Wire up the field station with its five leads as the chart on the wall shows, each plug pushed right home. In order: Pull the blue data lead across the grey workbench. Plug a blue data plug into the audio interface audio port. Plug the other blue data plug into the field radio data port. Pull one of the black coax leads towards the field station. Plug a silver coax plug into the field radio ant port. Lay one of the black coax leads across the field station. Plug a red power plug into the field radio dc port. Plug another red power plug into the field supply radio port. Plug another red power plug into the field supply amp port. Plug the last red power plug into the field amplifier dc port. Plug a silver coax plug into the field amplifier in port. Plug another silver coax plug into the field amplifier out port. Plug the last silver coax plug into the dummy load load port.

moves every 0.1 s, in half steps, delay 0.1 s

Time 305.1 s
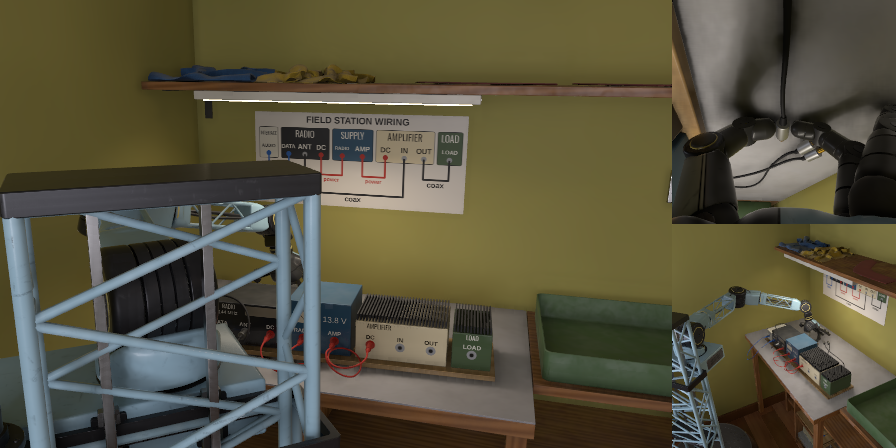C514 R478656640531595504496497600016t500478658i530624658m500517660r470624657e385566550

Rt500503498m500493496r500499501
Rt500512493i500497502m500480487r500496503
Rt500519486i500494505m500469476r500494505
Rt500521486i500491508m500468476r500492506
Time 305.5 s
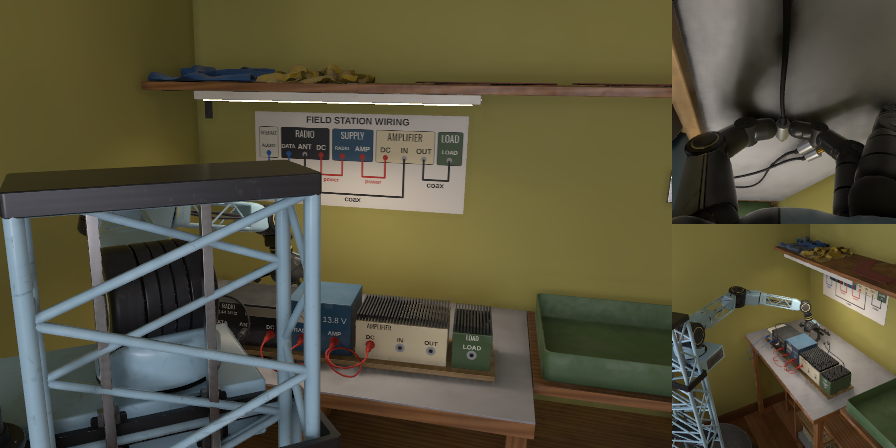C514 R478656640531595505496497600011t500480657i530622659m500514659r470622658e385566550

Rt500522486i500490508m500467476r500492506
Ri500490507m500466476r500492506
Rr500492505
Rm500466475r500492505
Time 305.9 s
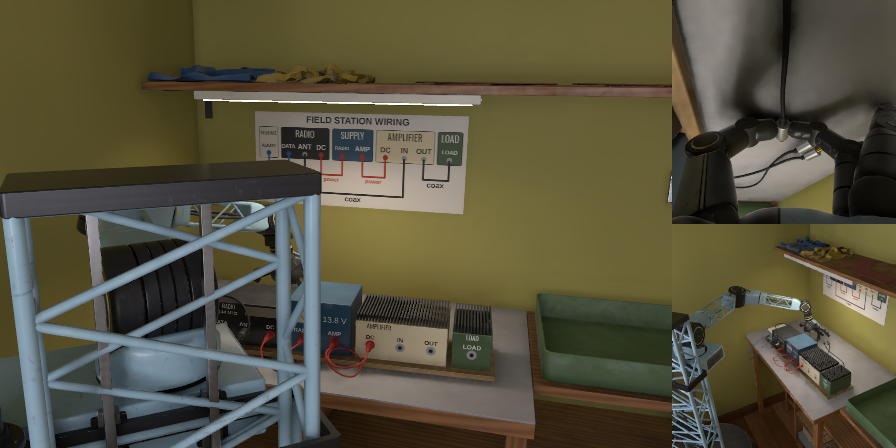C514 R478655640531595506496495600010t500481657i530618663m500514659r470613665e384565550

Rm500466474r500492505
Ri500507495r500507496
Ri500514487r500514490
Ri500518483r500515489
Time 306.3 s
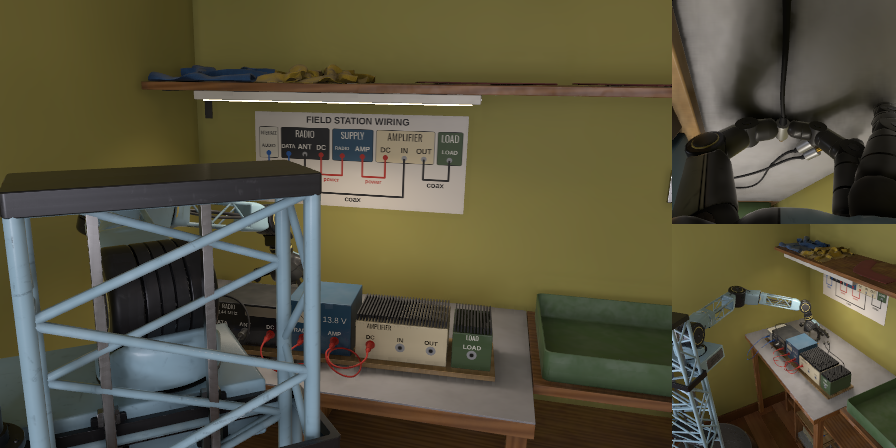C514 R478655640531595506496495600010t500481657i530618663m500514659r470608669e384565550

Ri500511488r500512491
Ri500501499
Ri500495505r500504497
Ri500495505
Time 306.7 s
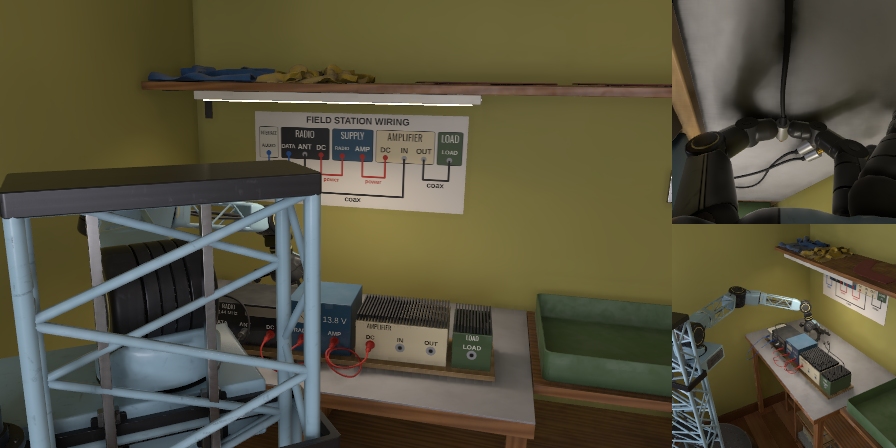C514 R478656640531595504496497600009t500481657i530631651m500514659r470625656e385566550

hold
hold
hold
R500484500502498501500
